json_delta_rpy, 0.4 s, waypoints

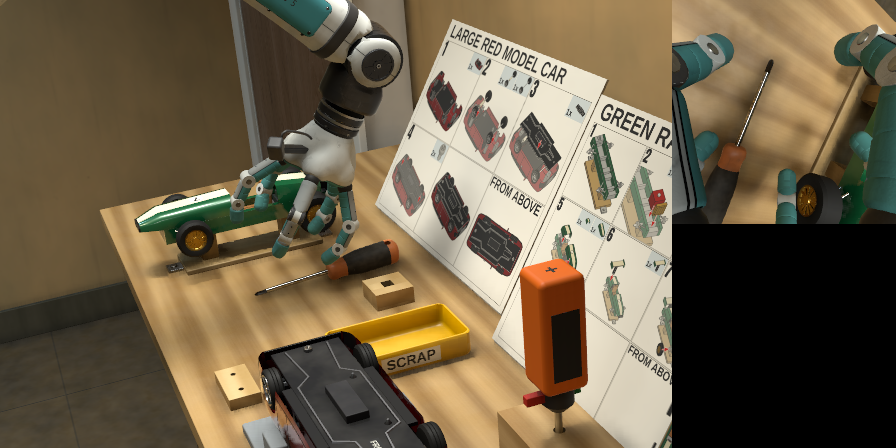R 534 73 84, -49 16 -86, 37 93 -4, 118, tips 0 -66 147, 63 -20 147, 39 54 147, -38 57 146, -63 -21 147. Base. Camera 218 -1226 628, 26 89 -38, 94 -32 -11

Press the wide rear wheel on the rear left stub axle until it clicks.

{"arm": {"position": {"x": -36.6, "y": 15.0, "z": 52.1}, "rotation": {"roll": -2.5, "pitch": -8.0, "yaw": 0.1}, "grip": 0.91, "thumb": {"thumb_x": 0.0, "thumb_y": -15.3, "thumb_z": 0.1}, "index": {"index_x": 15.0, "index_y": -5.5, "index_z": 0.2}, "middle": {"middle_x": 9.3, "middle_y": 11.6, "middle_z": 0.2}, "ring": {"ring_x": -10.3, "ring_y": 8.9, "ring_z": 0.4}, "little": {"little_x": -15.0, "little_y": -4.9, "little_z": 0.2}}, "base": {"forward": 0.0, "left": 0.2, "turn_left": 0.1}}
